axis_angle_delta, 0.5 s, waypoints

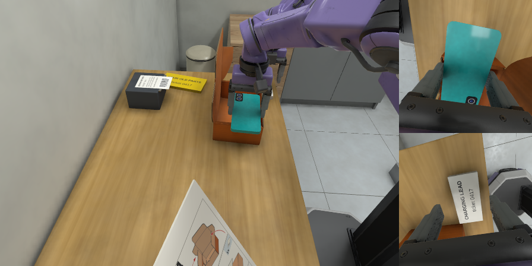R 410 -327 53, 0 0 -100, -100 -5 0, 84. L 477 -38 120, 0 1 -100, 100 1 0, 76. Base. Camera 514 539 566, 12 -72 -69, -99 -16 0

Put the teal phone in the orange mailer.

right position: 0.0 0.0 0.0
left position: 2.0 -10.2 -2.6; rotation: -0.81 -0.54 0.21 0.6; gripper: 6.6
base: 0.0 0.0 0.0
